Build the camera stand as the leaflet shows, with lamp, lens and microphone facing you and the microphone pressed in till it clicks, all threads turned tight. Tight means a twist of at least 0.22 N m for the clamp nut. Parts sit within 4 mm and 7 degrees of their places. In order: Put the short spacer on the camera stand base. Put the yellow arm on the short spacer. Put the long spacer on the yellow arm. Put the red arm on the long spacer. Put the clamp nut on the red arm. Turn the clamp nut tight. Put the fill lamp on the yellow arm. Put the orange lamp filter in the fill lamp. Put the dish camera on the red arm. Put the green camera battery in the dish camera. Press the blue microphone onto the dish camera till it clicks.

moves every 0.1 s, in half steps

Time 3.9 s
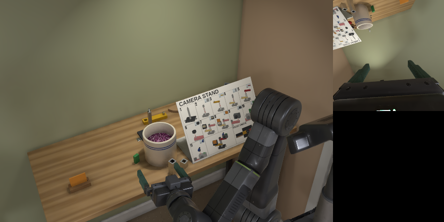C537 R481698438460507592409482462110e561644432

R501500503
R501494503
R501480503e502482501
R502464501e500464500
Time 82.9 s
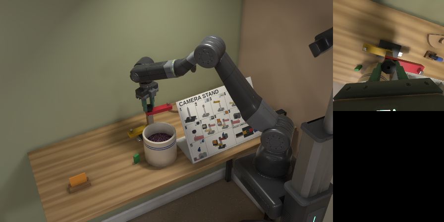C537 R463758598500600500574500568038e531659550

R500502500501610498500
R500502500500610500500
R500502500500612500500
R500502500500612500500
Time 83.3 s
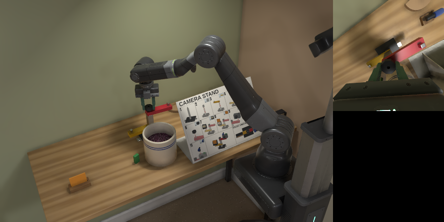C537 R463758598500600500600500492038e531659550

R500500500501610498500
R501500498501610498500
R501500498500610500500
R501500498500610500500
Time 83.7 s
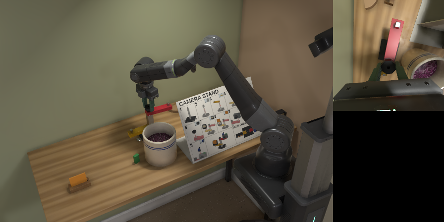C537 R463758598500600500562500422038e531659550

R500500500500610500500
R500500500500612500500
R500502500500604500500
R500500500500564500500
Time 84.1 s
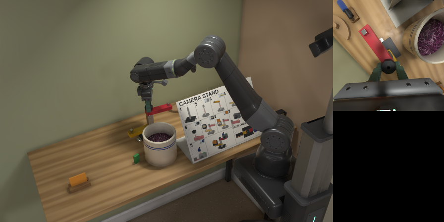C537 R463758598500600500497500400038e531659550

R500500500500524500500
hold
hold
R500500500500500500512
hold
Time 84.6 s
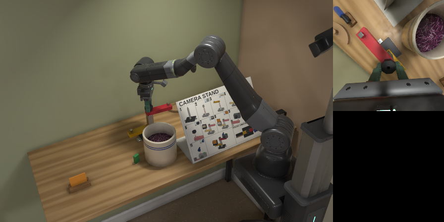C537 R463758598500600500487500401038e531659550

hold
hold
R504500498500494500500
R504498498500458500500
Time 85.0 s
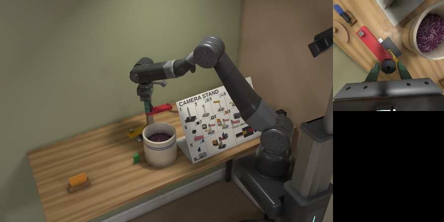C537 R463759598500600500488500401050e531659550

R504498498500418500500
R504498498500398500500
R503498500500396500500
R503496500500396500500
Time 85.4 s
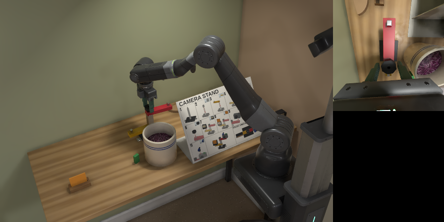C537 R463759598500600500554500416050e531659550

R503498500500396500500
R502498497500396500500
R501498498500396500500
R503498500500396500500
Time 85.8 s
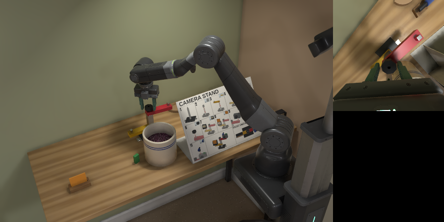C537 R463758598500600500599500489050e531659550

R503498500500396500500
R503498500500396500500
R503498500500396500500
R504498498500396500500
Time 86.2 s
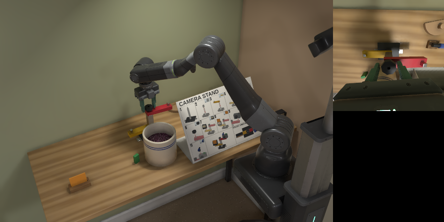C537 R463759598500600500578500562050e531659550

R504498498500396500500
R501496498500396500500
R501498498500396500500
R503498500500396500500
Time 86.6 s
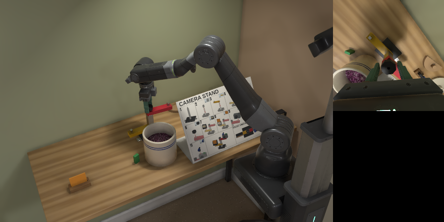C537 R463759598500600500511500599050e531659550

R503498500500396500500
R503498500500396500500
R504498498500396500500
R504498498500396500500
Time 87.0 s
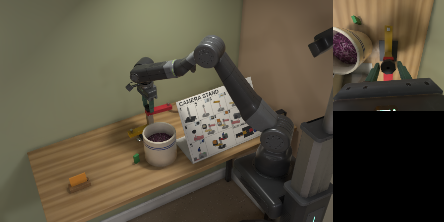C537 R463758598500600500437500578050e531659550

R501498498500396500500
R501498498500396500500
R503498500500396500500
R504496498500396500500
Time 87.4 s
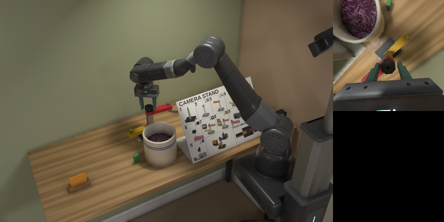C537 R463758598500600500401500511050e531659550

R503496500500398500500
R501498498500396500500
R503498500499404502500
R503498500499440502500
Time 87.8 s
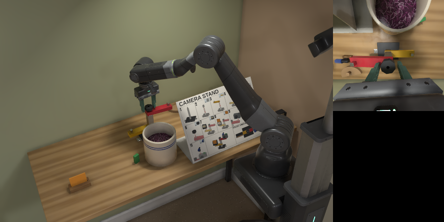C537 R463758598500600499418500443050e531659550

hold
R502498497502496501500
R502498497502500501478
hold
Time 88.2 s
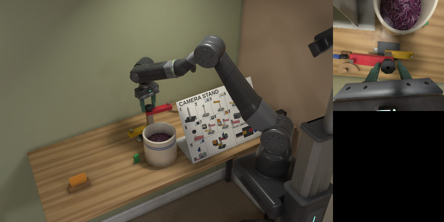C537 R463758598500600500420500440050e531659550

hold
R503498500
hold
hold
R501498498500506500500
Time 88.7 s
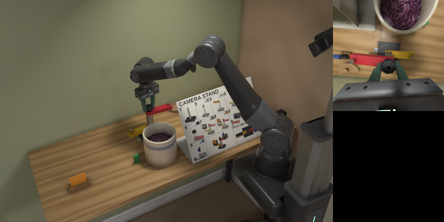C537 R463758598500600500420500440038e531659550

R501498498500544500500
R501498498500584500500
R501498498500602500500
R501498498500604500500
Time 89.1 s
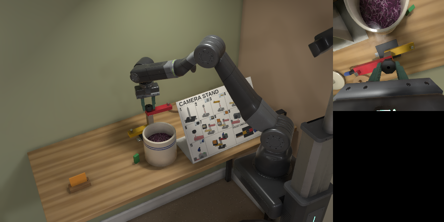C537 R463758598500600500401500486038e531659550

R501498498500604500500
R501498498500606500500
R501498498500606500500
R501498498500606500500
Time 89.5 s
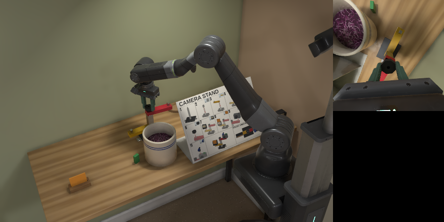C537 R463758598500600500420500560038e531659550

R500498497500606500500
R498498499500606500500
R498498499500606500500
R500498500500606500500
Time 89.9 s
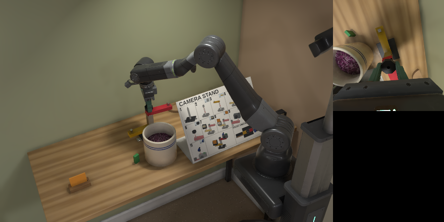C537 R463758598500600500486500599038e531659550

R500498500502606501500
R500498500502606501500
R500498500500606500500
R500498500500606500500
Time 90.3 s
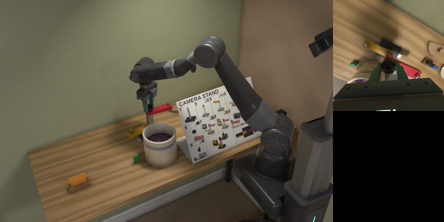C537 R463758598500600500561500580038e531659550

R500498500502606501500
R500498500500604500500
R500498500500604500500
R500498500500606500500
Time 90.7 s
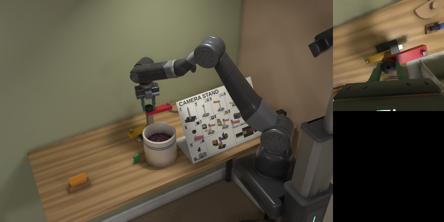C537 R463758598500600500599500514038e531659550

R500498500500606500500
R500498500501606498500
R500498500501606498500
R500498500500606500500
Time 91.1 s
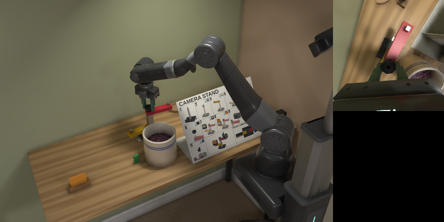C537 R463759598500600500580500440038e531659550

R500498500500606500500
R500498500500606500500
R501498498500606500500
R501498498500598500500
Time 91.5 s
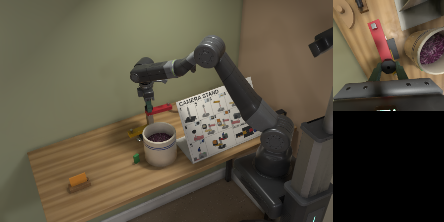C537 R463759598500600500513500401038e531659550

R501498498500562500500
hold
R501498498500504500500
hold
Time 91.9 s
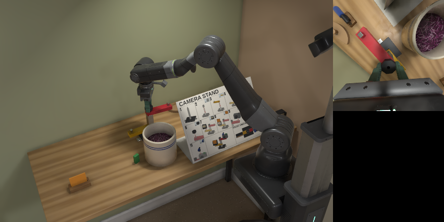C537 R463759598500600500486500401038e531659550

R501498498500502500512
hold
R501498498500500500500
hold
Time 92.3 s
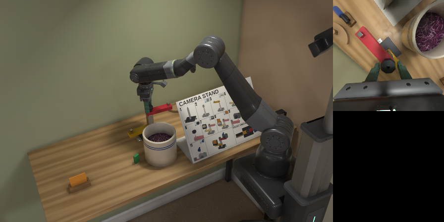C537 R462759598500600500486500401050e531659550

R503498500500492500500
R504498501500456500500
R503498500500418500500
R504498498500400500500
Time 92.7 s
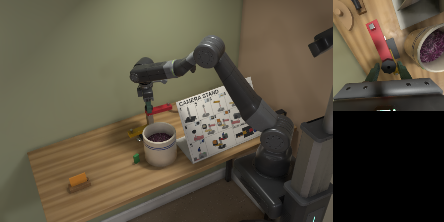C537 R463759598500600500527500404050e531659550

R504498498500396500500
R503498500500396500500
R501498498500396500500
R501498498500396500500
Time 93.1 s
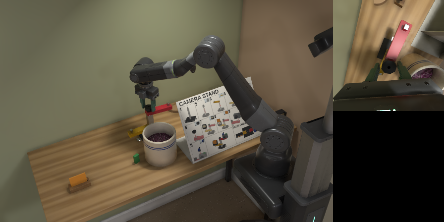C537 R463759598500600500587500451050e531659550

R503498500500396500500
R503498500500396500500
R504498498500396500500
R504498498500396500500
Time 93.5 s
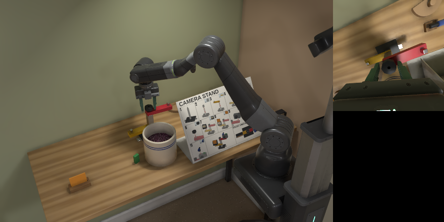C537 R463759598500600500596500527050e531659550

R503498500500396500500
R503498500500396500500
R501498498500396500500
R501498498500396500500
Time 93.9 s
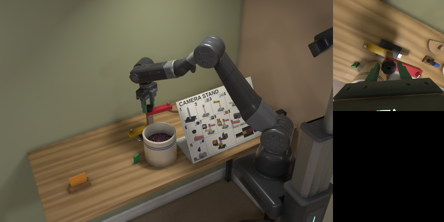C537 R463759598500600500557500582050e531659550

R503498500500396500500
R503498500500398500500
R504498498500398500500
R504498498500396500500
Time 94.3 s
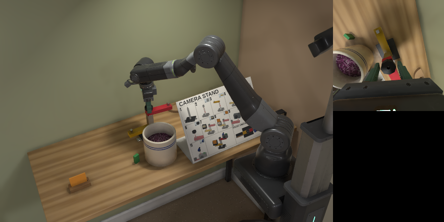C537 R463759598500600500473500596050e531659550

R503498500500396500500
R501498498500396500500
R501498498500396500500
R503498500500396500500
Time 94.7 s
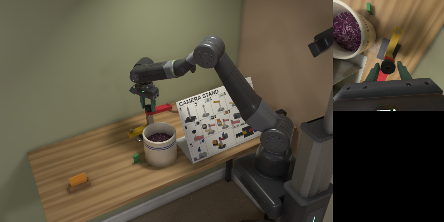C537 R463759598500600500418500557050e531659550

R503498500500396500500
R504498498500396500500
R504498498500396500500
R503498500499396502500
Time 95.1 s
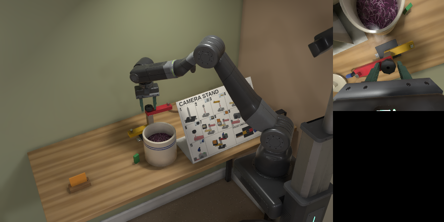C537 R463759598500600500404500473050e531659550

R501498498499402502500
R501498498500440500500
R503498500502480501500
R503498500
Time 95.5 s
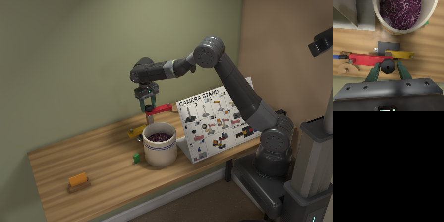C537 R463759598500600500420500440050e531659550

R504496498500500500478
hold
hold
hold
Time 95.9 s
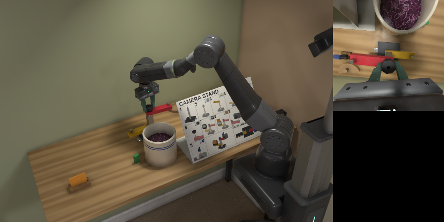C537 R463759598500600500420500440038e531659550

hold
hold
R501498498500508500500
R501500498500544500500
R501500498500582500500
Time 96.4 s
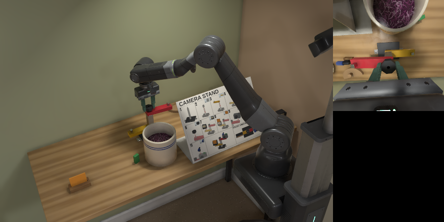C537 R463759598500600500409500459038e531659550

R501500498500600500500
R501500498500606500500
R501500498500606500500
R501500498500606500500
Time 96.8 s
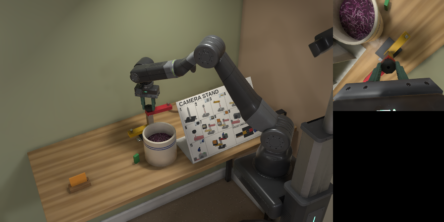C537 R463759598500600500403500526038e531659550

R501500498500606500500
R500500497500606500500
R500500497500606500500
R498500499500604500500
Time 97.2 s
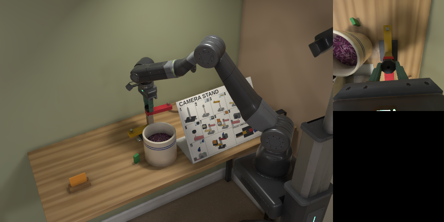C537 R463759598500600500450500587038e531659550

R498500499500604500500
R500500500500606500500
R500500500500606500500
R500500500500606500500
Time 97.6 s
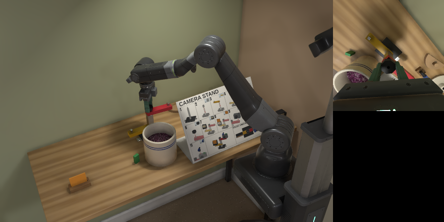C537 R463759598500600500535500594038e531659550

R500500500500606500500
R500500500500606500500
R500500500500606500500
R500500500500606500500
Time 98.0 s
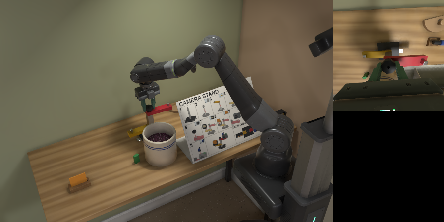C537 R463759598500600500591500541038e531659550

R500500500500606500500
R500500500500606500500
R500500500500604500500
R500500500500604500500
